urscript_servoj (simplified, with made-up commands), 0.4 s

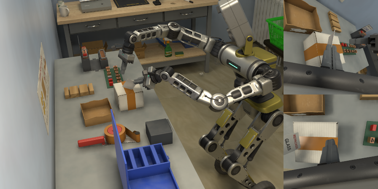R joints 119 36 -121 51 113 -75 7, 631 -345 180, 34 2 -94, 6 -100 0, 0. L joints 73 -6 -48 62 -126 52 33, 619 -174 194, 52 -74 -43, -51 -67 53, 0. Torso joints 280. Base. Camera 1227 1328 1096, -33 -79 -52, -91 42 -6
right: servoj([2.0684, 0.6253, -2.1067, 0.8954, 1.9779, -1.3054, 0.1236])
right: rq_move(255)
left: servoj([1.2808, -0.1090, -0.8309, 1.0817, -2.2055, 0.9158, 0.5761])
left: rq_move(254)
set_torso([0.280])
set_base([0.000, 0.000, 0.0000])

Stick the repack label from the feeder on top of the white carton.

left: servoj([1.3093, -0.2555, -0.6755, 0.7853, -2.0554, 0.8860, 0.7808])
left: rq_move(255)
set_base([0.000, 0.000, -0.0001])
